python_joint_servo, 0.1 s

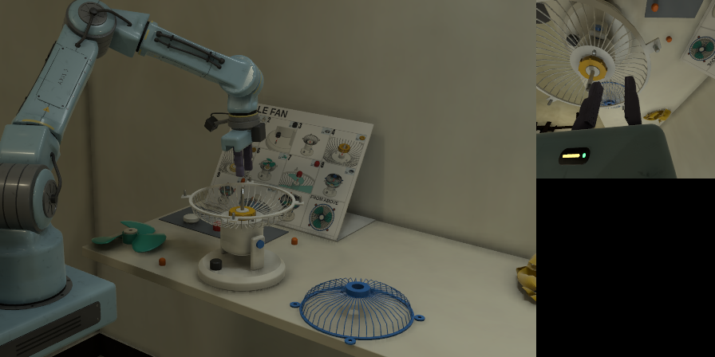R joints -31 50 -66 97 30 73 7, 591 -88 226, 6 -6 -100, 97 24 5, 33. Torso joints 541. Camera -748 -1129 735, 77 56 -30, 60 -80 2
arm.servo_j([-0.539, 0.874, -1.148, 1.695, 0.522, 1.276, 0.116])
arm.gripper.move(0.033)
torso.move(0.541)

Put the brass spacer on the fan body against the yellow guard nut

arm.servo_j([-0.503, 0.829, -1.023, 1.654, 0.453, 1.207, -0.198])
torso.move(0.543)
